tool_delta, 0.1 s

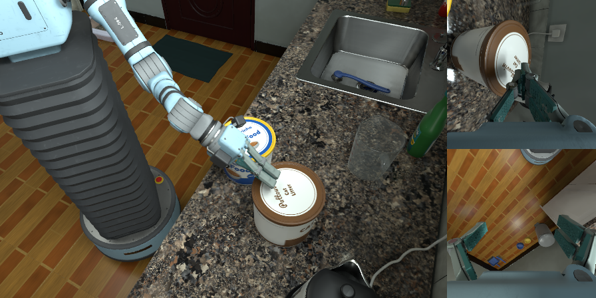R -620 586 246, 0 100 0, 95 0 31, 120. L 69 612 400, 77 52 -37, 46 -85 -24, 0. Camera 1713, -4 78 62, 100 6 0

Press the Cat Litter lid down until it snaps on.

R500500500500500500500 L508515533513486506500
